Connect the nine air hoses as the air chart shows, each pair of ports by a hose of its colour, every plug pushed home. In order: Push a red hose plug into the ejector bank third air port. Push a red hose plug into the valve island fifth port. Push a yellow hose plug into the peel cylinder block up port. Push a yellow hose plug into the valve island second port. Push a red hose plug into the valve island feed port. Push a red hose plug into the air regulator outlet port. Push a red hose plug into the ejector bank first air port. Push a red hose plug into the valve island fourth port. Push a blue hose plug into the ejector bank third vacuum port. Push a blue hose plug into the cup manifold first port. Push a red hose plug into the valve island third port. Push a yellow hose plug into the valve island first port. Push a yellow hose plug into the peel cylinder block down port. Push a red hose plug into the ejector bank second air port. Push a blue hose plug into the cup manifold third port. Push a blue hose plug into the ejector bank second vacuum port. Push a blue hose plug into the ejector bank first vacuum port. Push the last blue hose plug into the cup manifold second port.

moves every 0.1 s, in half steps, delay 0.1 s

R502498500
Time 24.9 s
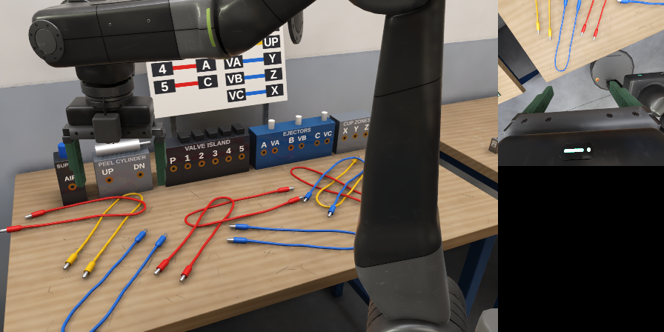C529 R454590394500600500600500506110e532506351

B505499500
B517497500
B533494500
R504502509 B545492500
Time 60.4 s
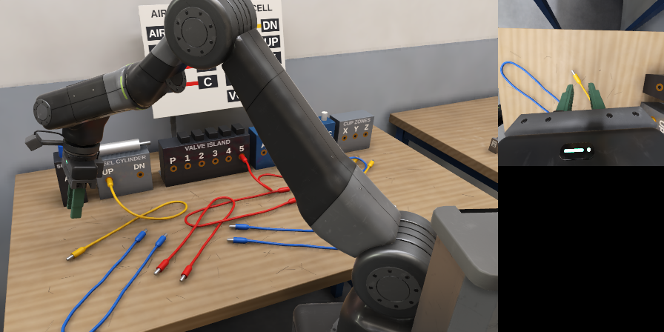C529 R410642440480597484437500578028e487535405

R502552487498444500500
R504534497500466500500
R504514499500486500500
hold
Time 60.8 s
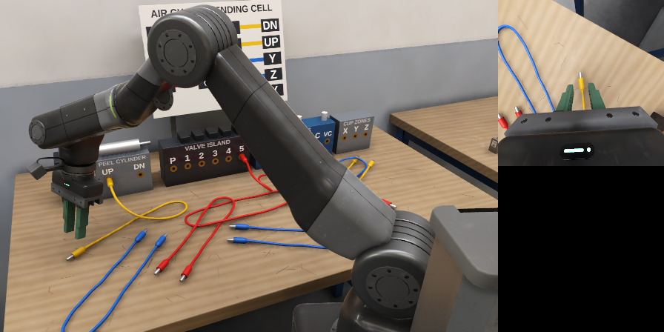C529 R410650439486597478417501556028e483541407

hold
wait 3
R500498500
hold
R502498500
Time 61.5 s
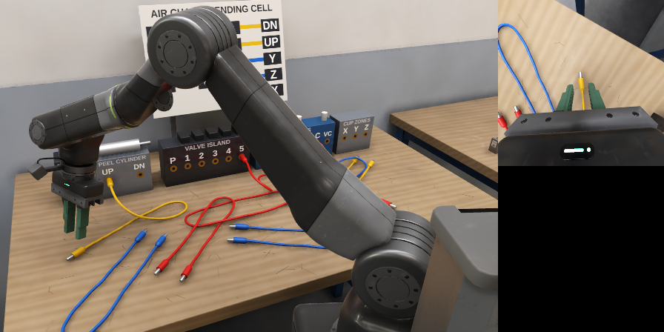C529 R410650439486597478418501557028e483541407

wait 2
R502524500500498502500
R502548498
R504558497500496500500
R504550497500496500472
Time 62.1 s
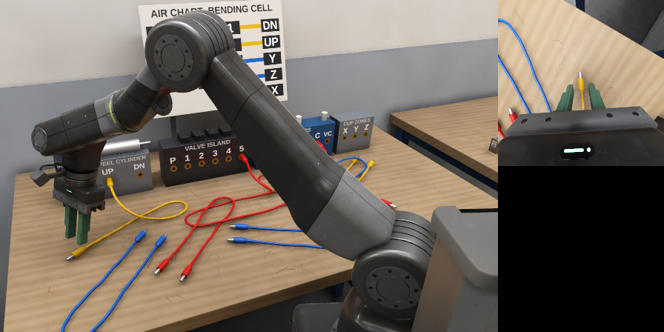C529 R410658439486597478417500555028e480545409

R504530499
hold
R502498500
hold
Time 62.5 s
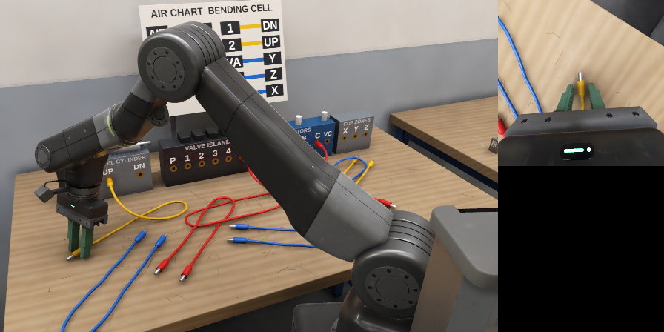C529 R411662439486596478416500555014e478547409

hold
hold
R502496498
R502490500
R502472500500504502500
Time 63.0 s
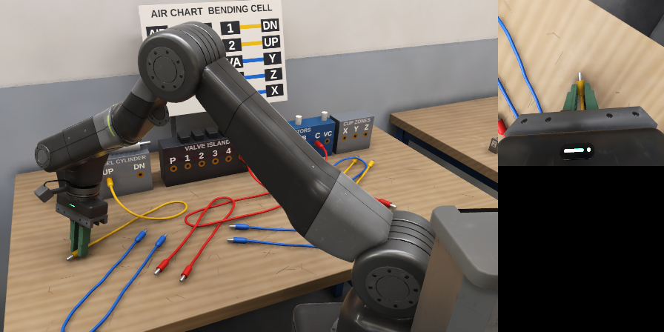C529 R410662439486597478416500555012e479547409

R502450500500510502500
R505418505502532500500
R515400516500554498500
R546422542500568500500
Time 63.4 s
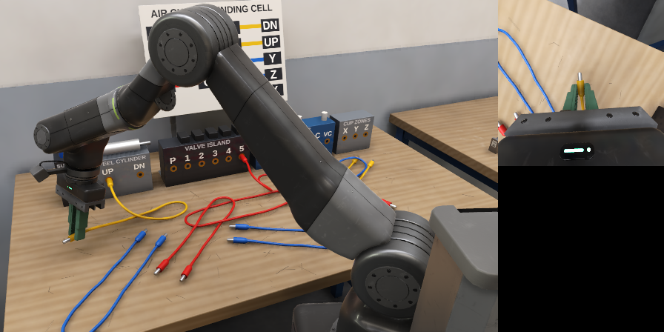C529 R413643442480597484436500577012e486537406

R574458570500572500500
R588484584500570500500
R591494585500568500500
R593498585500568500500
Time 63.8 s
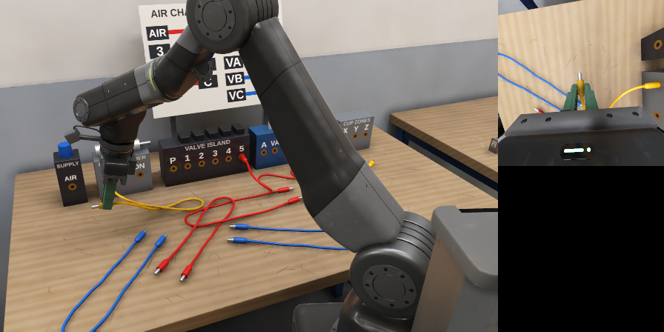C529 R432640460474596496485500599012e499528410

R595498587502566498500
R595498587502566498500
R595498585500566500500
R595500585500566500500
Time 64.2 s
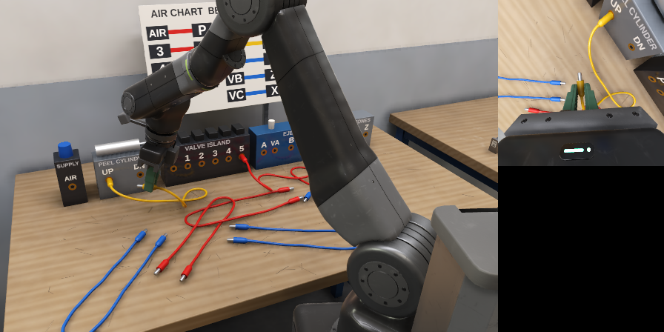C529 R450640477475596507529500596012e509524416

R595498585502566498500
R595498585502566498500
R591504585502566500500
R571524587500568500500
